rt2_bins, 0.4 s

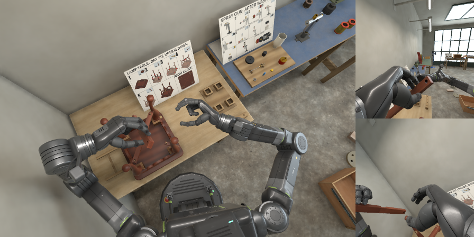R 423 28 513, -6 98 -17, 96 10 25, 40, tips 15 19 124, 24 74 126, 6 74 125, -10 40 66, -21 40 59. L 343 160 613, -17 -72 -67, -73 55 -41, 16, tips 16 -31 124, 24 -63 125, 5 -62 125, -10 -43 56, -22 -42 51. Base. Camera 199 80 1181, 31 -5 -95, -17 -99 0

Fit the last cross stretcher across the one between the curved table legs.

0 128 128 128 128 128 128 149 128 128 128 128 128 128 128 128 128 128 128 128 128 128 128 138 119 133 94 166 152 251 128 128 128 128 128 128 128 128 128 128 128 128 128 128 128 128 128 128
